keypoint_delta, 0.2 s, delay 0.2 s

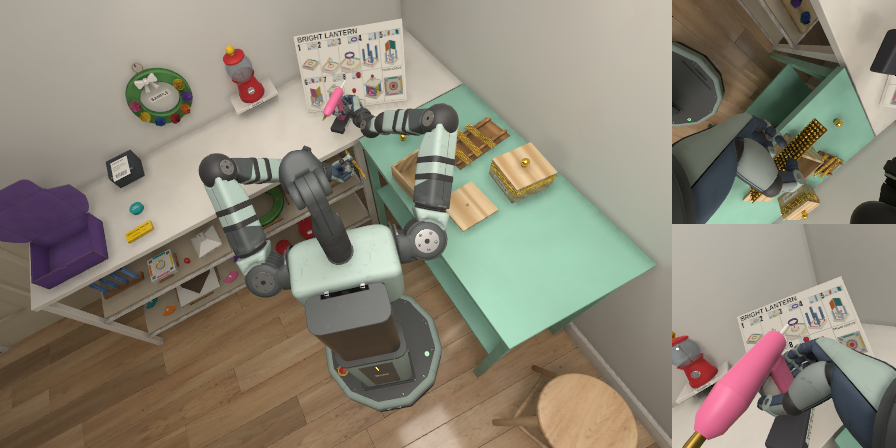R -187 969 1001, -86 33 39, 41 -1 91, 46, tips 12 8 105, 17 66 106, 3 67 106, -11 67 102. L -145 1022 789, 85 3 53, 2 -100 3, 11, tips 14 -22 91, 15 -55 92, 5 -37 57, -8 -32 50. Base. Camera 1173, -18 86 47, 98 20 0

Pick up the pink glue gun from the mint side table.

R502500499505499515493499488t503510499i500496499m500496499r500498499 L592552455496512505496490505t500497499i501505498m500500500r500500500 B500500500
